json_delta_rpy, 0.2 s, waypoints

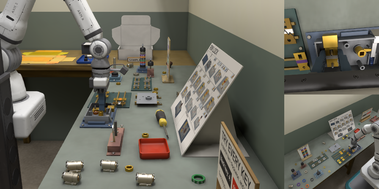R 11 -377 29, -1 0 -100, -100 2 1, 27. Base. Camera -1219 -508 452, 96 -2 -29, -2 -100 0

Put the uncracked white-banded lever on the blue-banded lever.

{"arm": {"position": {"x": 0.6, "y": 0.7, "z": -0.2}, "grip": 0.39}}
